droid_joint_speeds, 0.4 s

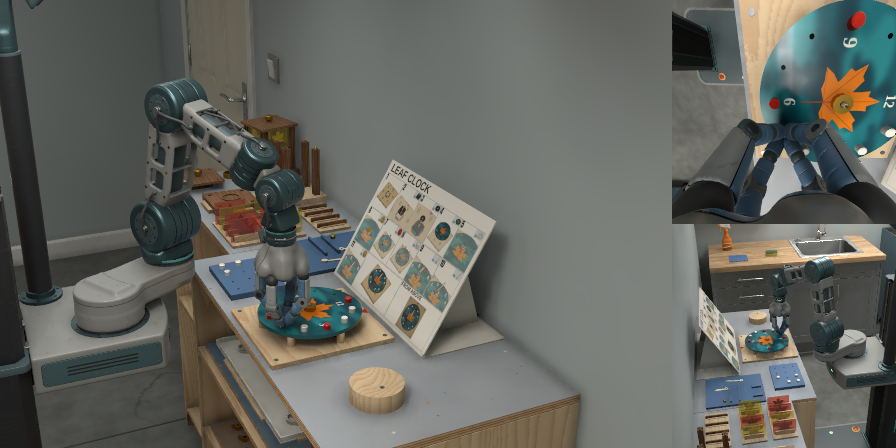R joints -29 88 5 118 0 57 -15, 367 -192 58, 0 0 -100, 72 -69 0, 2, tips 0 -10 158, 11 0 158, 0 11 158, -11 0 158. Torso joints 583. Base. Camera -140 -1639 871, 37 85 -38, 92 -39 0

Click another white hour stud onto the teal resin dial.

[0.00, -0.01, 0.07, 0.04, 0.00, -0.10, 0.00, 1.00, 0.000, 0.000, 0.000, 0.000, 0.000, 0.000, 0.000, 0.000, 0.000, 0.000, 0.000, 0.000, -0.001, 0.000, 0.000, 0.000]
